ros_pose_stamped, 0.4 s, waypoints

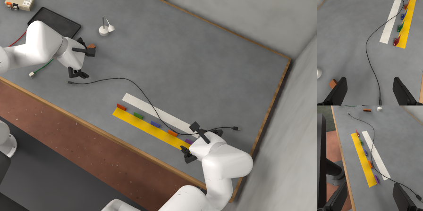R 416 -344 992, 26 59 -76, 95 -31 9, 89. L 481 178 956, 32 -45 -83, -90 -41 -12, 89. Camera -63 -373 2161, 41 16 -90, 51 -85 8
right_pose: {position: {x: 0.4155, y: -0.3442, z: 0.9921}, orientation: {x: -0.750, y: -0.563, z: -0.303, w: 0.168}}
right_gripper: {position: 0.0890}
left_pose: {position: {x: 0.4812, y: 0.1778, z: 0.9560}, orientation: {x: 0.796, y: -0.532, z: 0.270, w: 0.104}}
left_gripper: {position: 0.0890}

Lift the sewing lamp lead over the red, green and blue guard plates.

right_pose: {position: {x: 0.4252, y: -0.3231, z: 0.9849}, orientation: {x: -0.745, y: -0.566, z: -0.304, w: 0.179}}
right_gripper: {position: 0.0563}
left_pose: {position: {x: 0.4930, y: 0.1653, z: 0.9508}, orientation: {x: 0.791, y: -0.531, z: 0.280, w: 0.119}}
left_gripper: {position: 0.0593}
